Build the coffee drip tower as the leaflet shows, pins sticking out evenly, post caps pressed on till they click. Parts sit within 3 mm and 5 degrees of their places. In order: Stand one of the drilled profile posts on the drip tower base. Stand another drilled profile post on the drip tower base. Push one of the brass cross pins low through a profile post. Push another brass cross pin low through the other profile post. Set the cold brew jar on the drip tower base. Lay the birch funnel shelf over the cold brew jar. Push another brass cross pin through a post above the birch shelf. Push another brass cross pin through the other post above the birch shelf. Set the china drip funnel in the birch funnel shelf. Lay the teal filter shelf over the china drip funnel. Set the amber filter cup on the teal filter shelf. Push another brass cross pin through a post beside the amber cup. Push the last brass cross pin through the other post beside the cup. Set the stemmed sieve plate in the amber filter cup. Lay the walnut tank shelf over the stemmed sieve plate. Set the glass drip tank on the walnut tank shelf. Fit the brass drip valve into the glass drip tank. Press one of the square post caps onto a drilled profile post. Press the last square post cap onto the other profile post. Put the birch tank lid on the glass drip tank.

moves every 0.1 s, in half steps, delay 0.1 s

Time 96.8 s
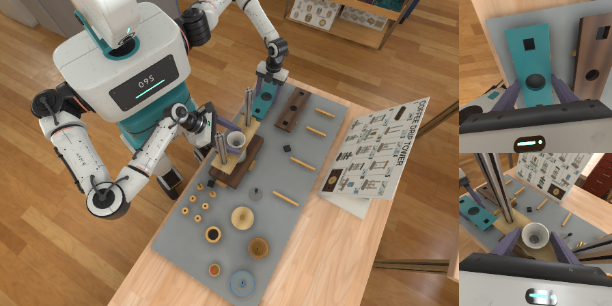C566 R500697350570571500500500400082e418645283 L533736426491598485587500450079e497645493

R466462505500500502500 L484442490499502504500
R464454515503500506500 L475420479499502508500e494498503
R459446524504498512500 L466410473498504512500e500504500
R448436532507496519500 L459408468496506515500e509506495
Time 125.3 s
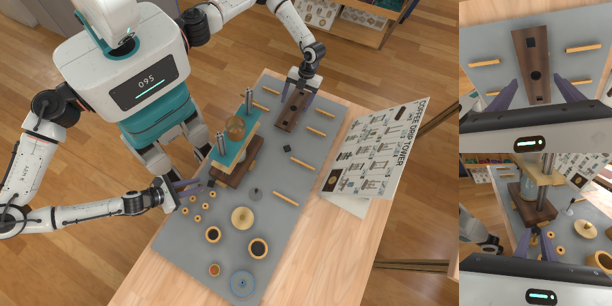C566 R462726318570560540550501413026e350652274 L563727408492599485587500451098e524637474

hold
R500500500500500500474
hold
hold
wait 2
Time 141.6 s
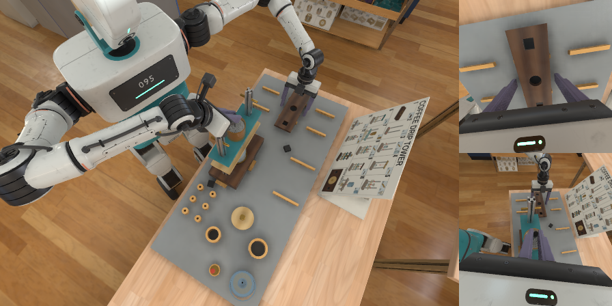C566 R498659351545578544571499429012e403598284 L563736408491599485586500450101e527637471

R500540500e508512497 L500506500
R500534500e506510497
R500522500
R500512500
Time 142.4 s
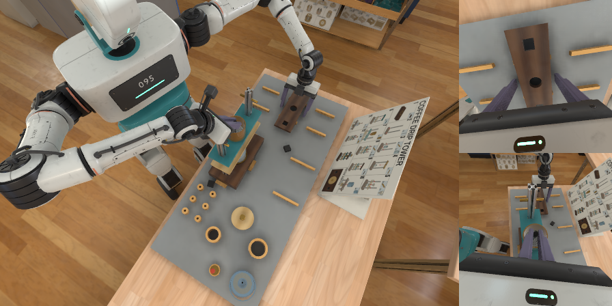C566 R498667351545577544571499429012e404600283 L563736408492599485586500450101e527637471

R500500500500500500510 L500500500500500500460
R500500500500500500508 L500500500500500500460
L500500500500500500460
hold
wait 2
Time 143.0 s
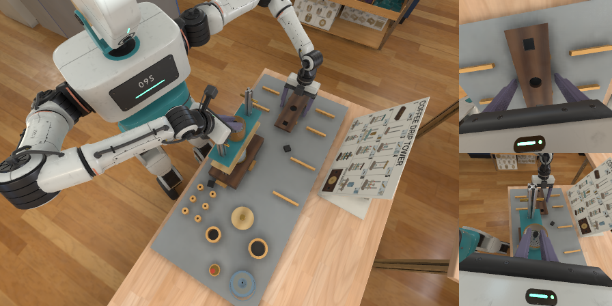C566 R498667351545577544571499429020e404600283 L563736408492599485586500450101e527637471

hold
L500500500500500500460
L500500500500500500490
L500500500500500500490
R500488500 L499488496498500500490
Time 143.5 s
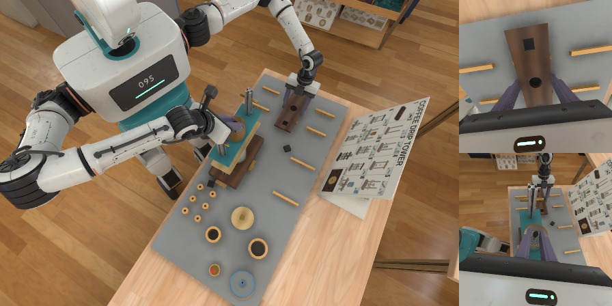C566 R498667351545577544571499429020e404600283 L563736408492599485586500450079e527637471

R500468500 L497468490
R507454491500502500500 L493446477
R521458477498508500500 L488428459
R535466452496514501500e500480512 L484418446
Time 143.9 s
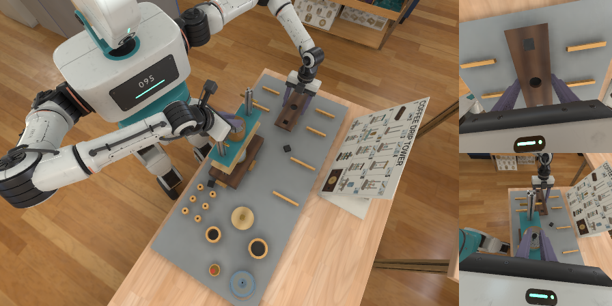C566 R500659349546578544570499428020e403598284 L562728405492598484587499450079e526636472

R544476425494520501500e499484508 L479418438500500502500
R540488403494524501500e494496499 L477420437
R531504394496524499500e488508490 L474420433498498502500
R520516390498522498500e481516483 L472420433
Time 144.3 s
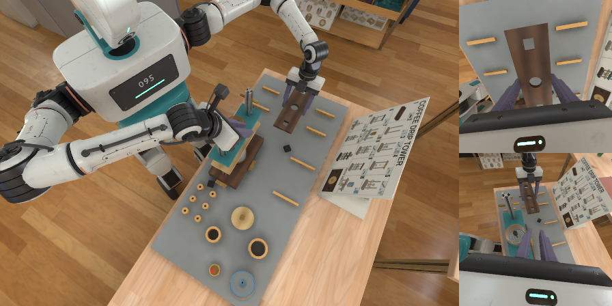C566 R508655332551579533558497418020e402597284 L557710391491598484587500450079e530635467

R512524391500520498500e479520479 L472420435
R507532394500518498500e478524477 L470420436
R503538396500518498500e478526477 L469420438498500502500
R499542397499518496500e476528477 L467420440
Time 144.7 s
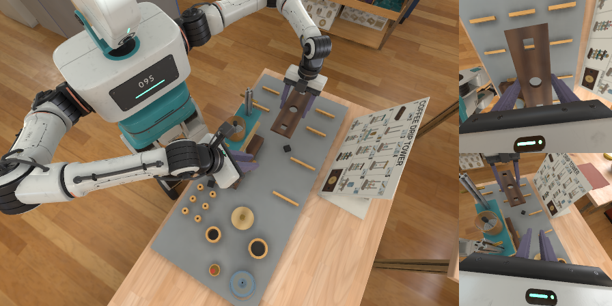C566 R510661308556579525545496411020e398603279 L551692377491598484587500451079e535630458

R493546398499518496500 L465418442498500500500
R491546400499518496500 L463416443
R490550402502516498500 L460418445
R490552404502516498500 L456420450
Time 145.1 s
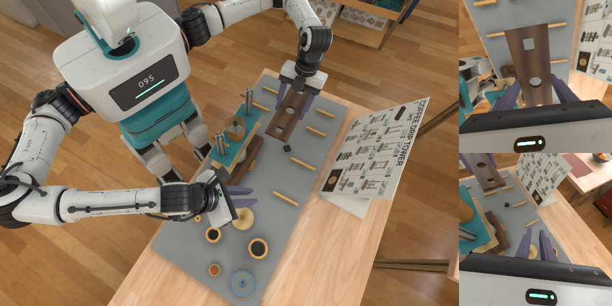C566 R509671286561577518533496406020e392611274 L543674364491598483587500451079e539623447

R488554405501516496500e482536485 L451420453e505456451
R484554407501516496500 L445420456e501450451
R482556408501516496500 L440422460
R484558407501516496500 L431430468
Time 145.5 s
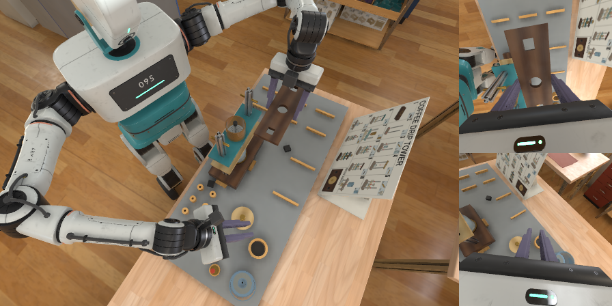C566 R505684265565575512522497402020e389621271 L531656354491598482587500451079e539613435

R485560409501516496500 L422438475500500500500
R483560412503516495500 L413454483502502500500
R481562414503516495500 L404472490502502500500
R483558424501516496500e502542500 L411492497502500500500
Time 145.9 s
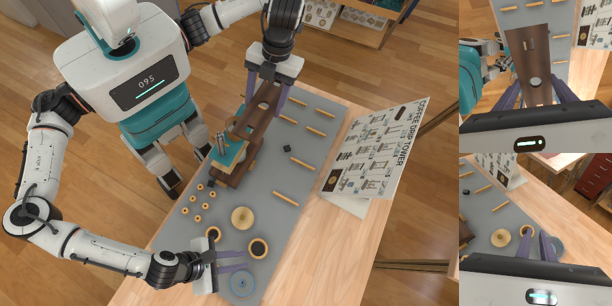C566 R501697245568573506510499401020e388634270 L513644349491598484587500451079e537605426

R489548437501514496500e505536503 L427508501502500500500
R493536454500510498500e510532502 L450518503502502500500
R494526473500506498500e507520503 L472518502e497496496
R498512484 L486514500e500498500
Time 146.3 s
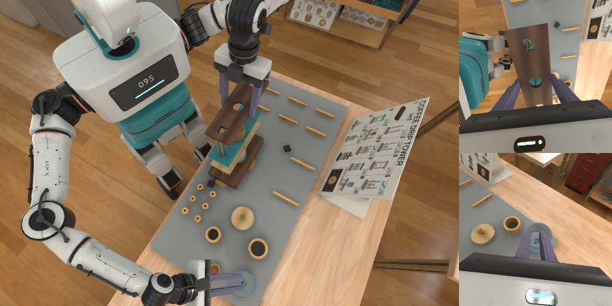C566 R499707233570571501502500400020e389640270 L499646349492599485587499450079e536602423

R499508490500502500500 L494510501e500500502
R499504494500502500500 L500506500
hold
hold
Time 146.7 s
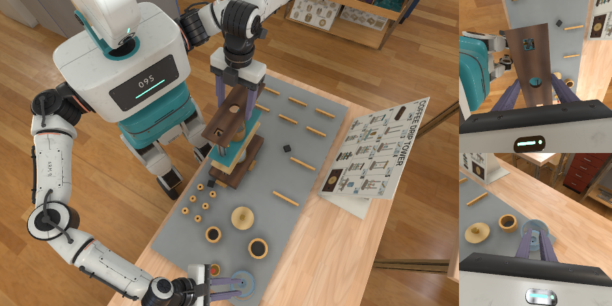C566 R498709231571571500500500400020e390641270 L497648349492599485587500450079e536602423

hold
R500500500500500500540
R500500500500500500540
R500500500500500500540
R500500500500500500540
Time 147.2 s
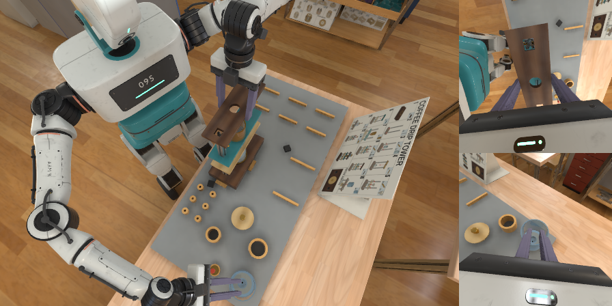C566 R498708231571571500500500400035e390641270 L498648349492599485587500450079e536602423

R500500500500500500540
R500500502500500500540
R500500502500500500522
hold
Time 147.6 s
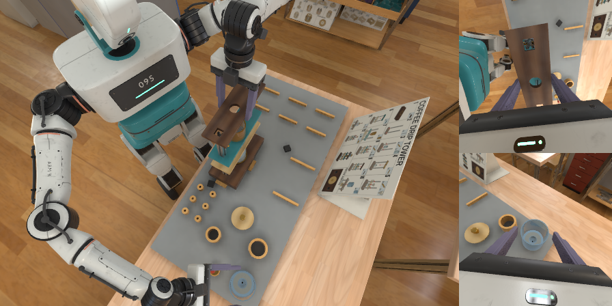C566 R498709231571571500500500400106e390641270 L498648349492599485587500450079e536602423

R502502500 L500500500
R508518499 L500506500
R514536502 L500514500
R518546501 L500518500
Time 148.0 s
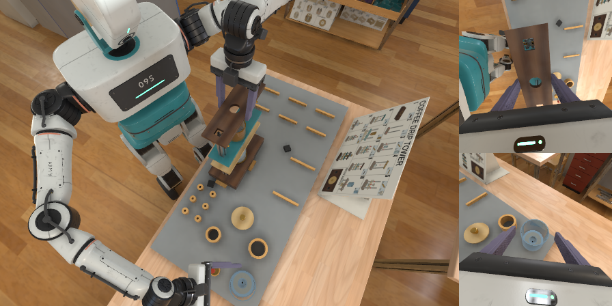C566 R499711231570571500500500400106e392644271 L497649349492599485587499450079e537603424

R520546501 L500520500
R518540501 L500524500
R514534500500502500500 L500526500
R510524499 L500524500
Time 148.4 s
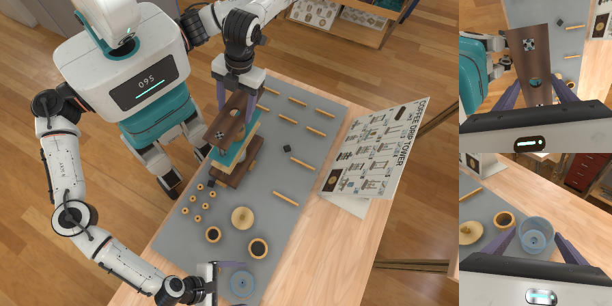C566 R504720231571571500500500400106e399651274 L498654349492599485587499450079e538605424

R508516499 L500520500
L500516500
L500510500
L500504500
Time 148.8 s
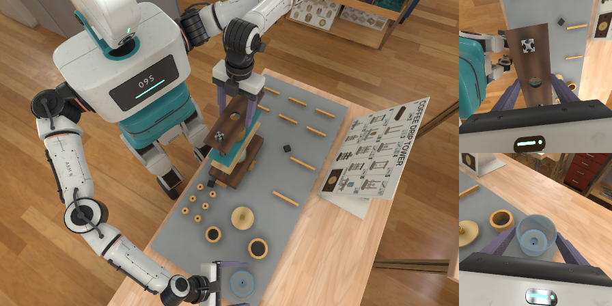C566 R505724231571571500500500400106e401653276 L498658349492599485587500450079e538607424

hold
R500500500
hold
R500500500500500500460 L500500500500500500517
R500500500500500500460
R500500500500500500460
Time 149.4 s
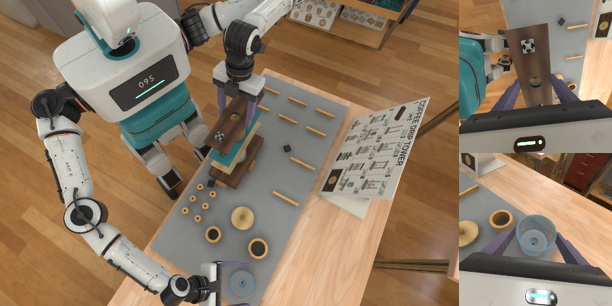C566 R505723231571571500500500400102e401653276 L498659349492598485587500450079e538607424

R500500500500500500460
R500500500500500500490
R500500500500500500490
R500496500500500500490 L500498500
R500480500 L500480500
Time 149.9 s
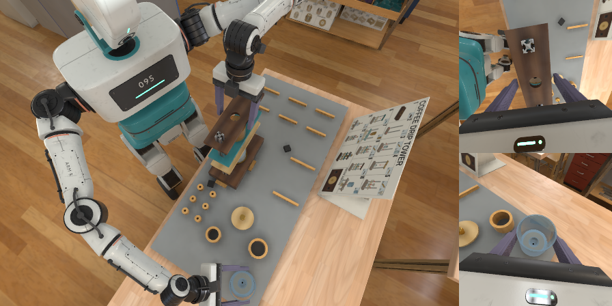C566 R505723231570571500500500400083e401653276 L498659349492598485587500450096e538607424

R500460502 L504460499
R499446508e483458482 L522452497500496502500
R498438516500498500500e473448484 L546458493503492504500
R498424531500496500500e465440483 L569468490503486504500
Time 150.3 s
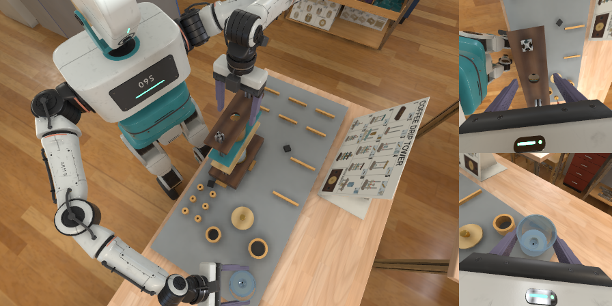C566 R505715232570571500500500400083e397644272 L501650348491598485588501452096e538605424

R497414545502496500500e459432484 L587478485503482504500
R496410555502496500500e462428489 L595498488501478506500
R497412561502494500500 L598520494501474504500e506520513
R498416569500492500500 L591544499500472502500e507520521
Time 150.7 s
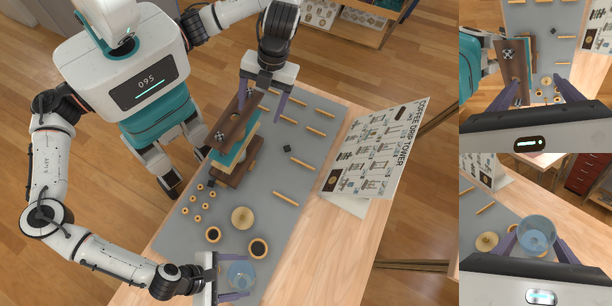C566 R504696242571571501502500400083e388629270 L520648346489598485594506465096e539608426

R497418573500494498500 L579562502500472500500
R497424577502494498500 L566578508500472498500
R499424577502494500500 L556586512500474498500
R500426579502492500500 L547590515500476498500
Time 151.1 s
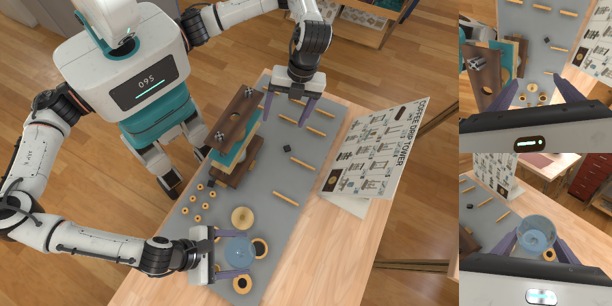C566 R504679259571570505506500400083e383615271 L537662347491598484599506486096e541615431

R500428583 L541592518497478496500
R498430583500494500500e493444519 L533594521497478496500
R500430583500492500500e495446521 L528596522497478496500
R502430583502492500500e499450522 L526598523497480496500
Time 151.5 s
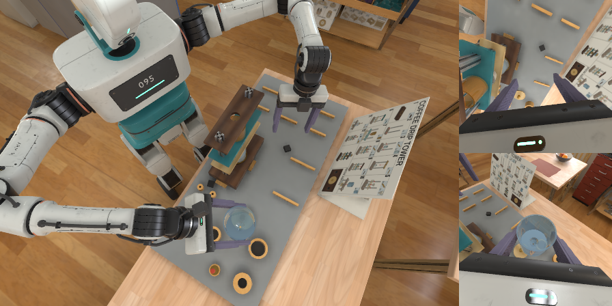C566 R504663277571570508511500401083e381603275 L545683351496598482600505503096e541623438

R502432581502494500500 L522598523499482496500
R500432583500494498500 L518596524499482496500
R500432585500494498500 L515596522497484496500e497522519
R503436587500494500500 L513596522497486496500
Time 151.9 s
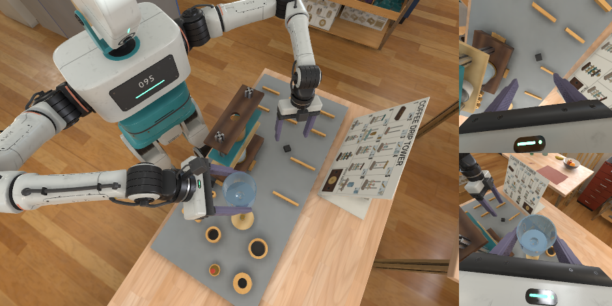C566 R504648295571569511515500401083e382592281 L550705356501598481598502517096e541630443

R503438589 L509592519499488496500
R501444591500496500500e509454537 L506578515500490498500
R500448593500494500500e512456539 L503558510498492498500
R496458598500492500500e512460541 L503538506
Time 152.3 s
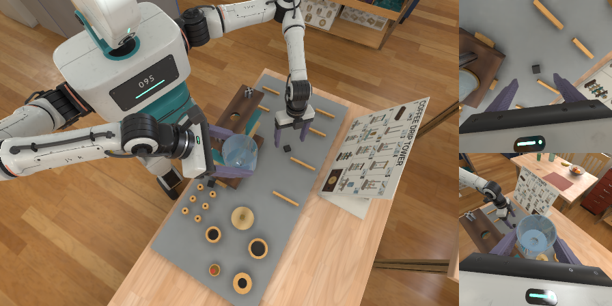C566 R505635315570570513518500402083e385582289 L552724359504598480597501526096e541634443

R495468600500492500500e512462543 L503524504500498498500
R491480602500494502500 L500512502
R489488601500494502500 L500506500
R488496585500494500500
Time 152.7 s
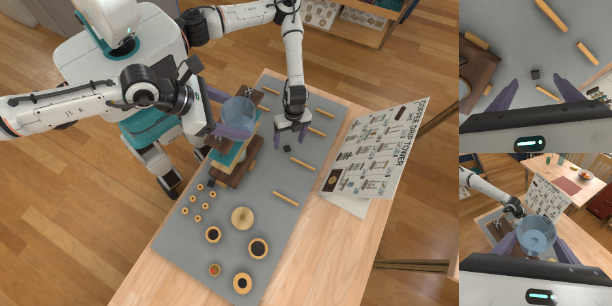C566 R503629337569571516523500403083e388574299 L552729360506598480596500527096e541635443

R491500564e507478533
R494504541500496500500e506484525
R496506525e504492514 L500500500
R496504513
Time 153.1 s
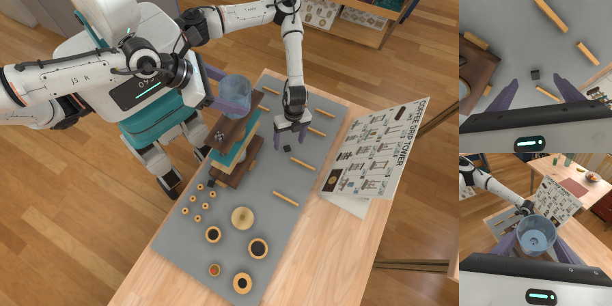C566 R502630350568571518526500403083e389570305 L552729360506598480596500527096e541635443

R499502506
R500502502
hold
hold
